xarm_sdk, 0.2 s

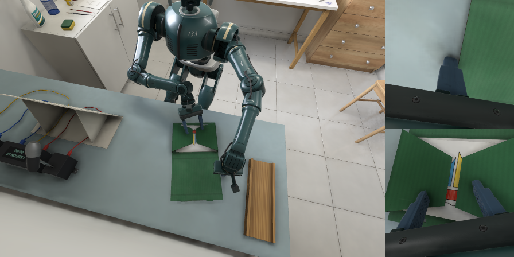R 440 228 31, 46 47 -75, 72 -70 0, 70. L 581 442 12, -4 -2 -100, 36 -93 0, 0. Base. Camera 838 395 790, -46 -20 -87, -43 90 2
right.set_servo_cartesian([439.8, 228.0, 31.5, -179.9, -41.1, 45.6])
right.set_gripper_position(541)
left.set_servo_cartesian([581.0, 442.3, 12.5, 179.8, 2.7, 21.0])
left.set_gripper_position(0)
base.move(0.0, 0.0, 0.0)

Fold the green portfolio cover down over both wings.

right.set_servo_cartesian([443.1, 225.5, 9.3, -179.8, -38.8, 45.9])
right.set_gripper_position(544)
left.set_servo_cartesian([586.3, 437.3, 10.5, 179.7, 2.8, 20.9])
